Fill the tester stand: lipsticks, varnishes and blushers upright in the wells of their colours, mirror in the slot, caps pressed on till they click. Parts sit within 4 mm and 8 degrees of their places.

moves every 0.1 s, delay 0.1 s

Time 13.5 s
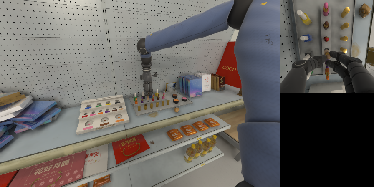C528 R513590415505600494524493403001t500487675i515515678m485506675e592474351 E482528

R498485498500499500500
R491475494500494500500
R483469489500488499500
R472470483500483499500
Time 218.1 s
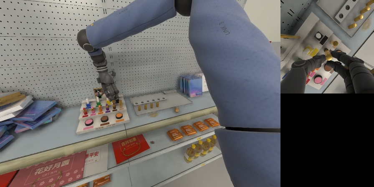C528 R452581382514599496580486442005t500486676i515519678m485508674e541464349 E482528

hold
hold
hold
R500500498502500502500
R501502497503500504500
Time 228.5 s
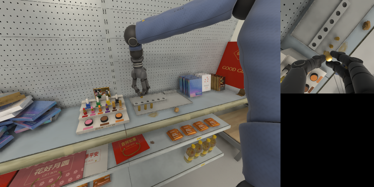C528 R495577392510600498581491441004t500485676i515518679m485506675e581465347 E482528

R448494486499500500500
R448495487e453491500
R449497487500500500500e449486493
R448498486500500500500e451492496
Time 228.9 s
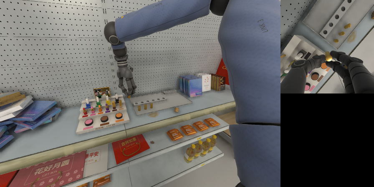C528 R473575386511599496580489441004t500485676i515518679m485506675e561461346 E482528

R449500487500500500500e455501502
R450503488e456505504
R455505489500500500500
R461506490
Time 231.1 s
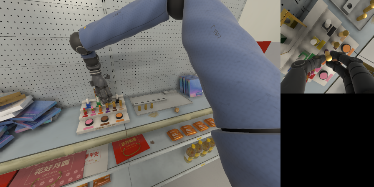C528 R442586379511599497580489441004t500485676i515517679m485506675e535467351 E482528

R499508499
R500508498
R500506498
R500503499
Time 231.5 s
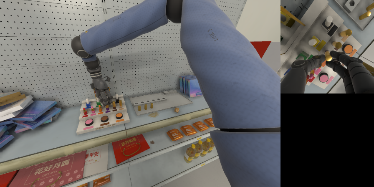C528 R442590379511599497580489442004t500484676i515517679m485506675e535469353 E482528

R499500499
hold
hold
R500499498t500508497i500488495
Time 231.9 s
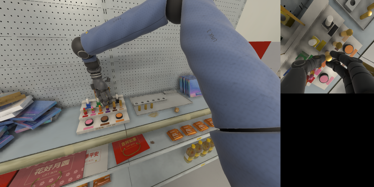C528 R441590379511599497580489442004t500485676i515517679m485506675e535470353 E482528

R500498498t500503499i500496499
R500497499t500499500i500501500m500501500
R500496499t500498500i500502500m500502500
R500493499t500496500i500503500m500504501
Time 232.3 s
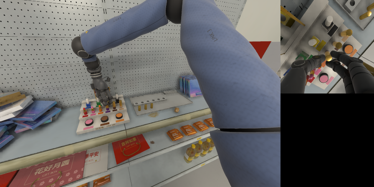C528 R442589379511599497580489441007t500483677i515519679m485506675e535469352 E482528

R499489498t500496499i500503499m500505500
R500485498t500493500i500505499m500511502
R502484497t500495500i500502499m500511502e504493494
R507487496499500501500m500510503e509494496
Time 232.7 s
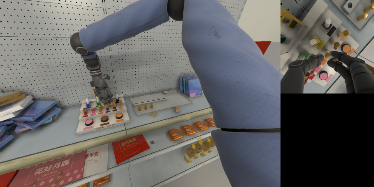C528 R442584379511599497580489442020t500477676i515523678m485515676e536466350 E482528

R510491494498500501500m500506502
R511495494497500501500m500504501
R509499494
R506502496498500500500
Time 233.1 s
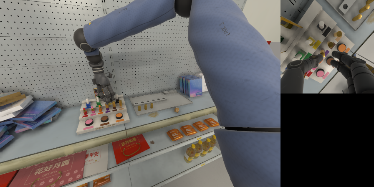C528 R446582377509599494581489442024t500476676i515523678m485522678e542465350 E482528

R502504497
R500506498
R500506498
R500507498
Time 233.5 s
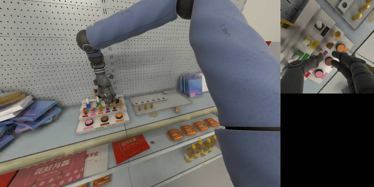C528 R447584377509599493581489442022t500478675i515523678m485522678e543467351 E482528

R500509498t500497502
R500509498
R501508498t500493504
R501508498t500491504
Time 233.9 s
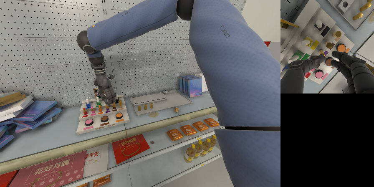C528 R447584377508599494581490442018t500482674i515523678m485522678e543467352 E482528

Rt500490505
Rt500488505
Rt500487506
Rt500486506
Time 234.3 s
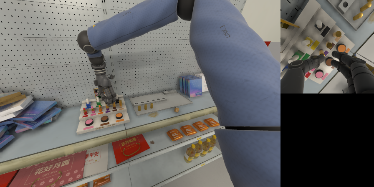C528 R447584377508599494581490442020t500480675i515523678m485522678e544467352 E482528

Rt500487506
Rt500488505
Rt500487504m500501500
R500506498t500477503i500509500m500509500
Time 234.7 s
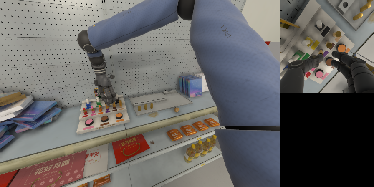C528 R447584377508600494581490442023t500477676i515523678m485522678e544467352 E482528

R500500498t500474503i500510500m500510500
R502495498499500498500t500475502
R506492499t500483501i500504500
R516488502t500502499
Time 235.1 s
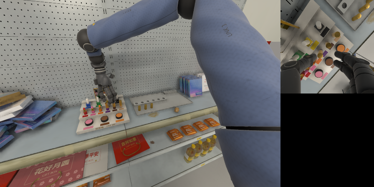C528 R448582377509599493581489442058t500451679i515532678m485532678e545466351 E482528

R529486506t500512498
R541488509501500500500t500514498e533492494
R547491511t500510498
R549494511t500505499
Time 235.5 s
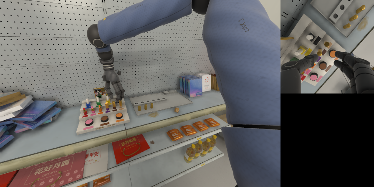C528 R464577381508599494581490442046t500464677i515532678m485532678e559463348 E482528

R551497513501500499500
R550499513e539500494
R550500512501500499500e539501493
R550501511e539503493
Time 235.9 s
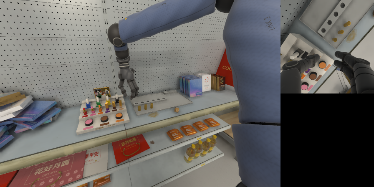C528 R486577387508600495581490442044t500466676i515532678m485532678e577463346 E482528

R551504512501500499500e540506494
R550507512e538508495
R549510512501500499500e537510496
R544513510e533511497
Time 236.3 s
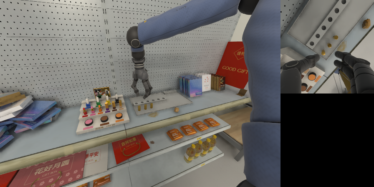C528 R507580393508600496581491442044t500466676i515532678m485532678e594466343 E482528

R537516508502500499500e528512499
R526519505e520513503
R514519503e512512506
R506516501e506509506
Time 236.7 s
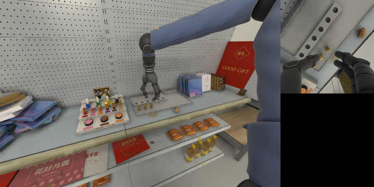C528 R519589396509600497581491442044t500466676i515532678m485532678e603471343 E482528

R502510499
R500504498
R499501498
hold
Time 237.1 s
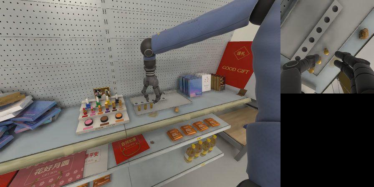C528 R520592396509600497581491442044t500466676i515532678m485532678e603472344 E482528

hold
hold
R499507499501500501500t500505500i500495500m500495500
R499515499501500502500t500512500i500488500m500488500
R499520499t500512500i500488500m500488500
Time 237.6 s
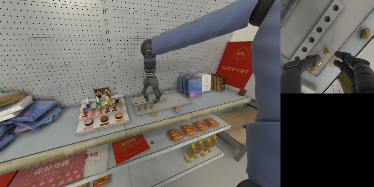C528 R520595396508600498581492442036t500470677i515528678m485528678e604474346 E482528

R498519500t500512500i500488500m500488500e507519513
R498516499t500501500i500498500m500499500e508521514
R499512498t500506498i500495498m500495498e508519511
R499506498t500502500i500499500m500499500
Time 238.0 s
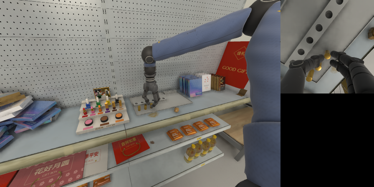C528 R520603396507600498581493442018t500479676i515519678m485520678e606481350 E482528

R500502499t500506499i500495499m500495499
R500500499t500509497i500492498m500493498
Rt500512495i500489496m500490497
Ri500489496m500493497
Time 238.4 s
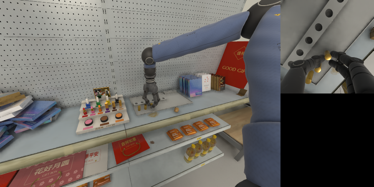C528 R520604396507600498581493442009t500484675i515518678m485512676e606482351 E482528

Ri500488496m500495499
Rt500509497i500487496
hold
R499497499
R499494499i500486495m500499500
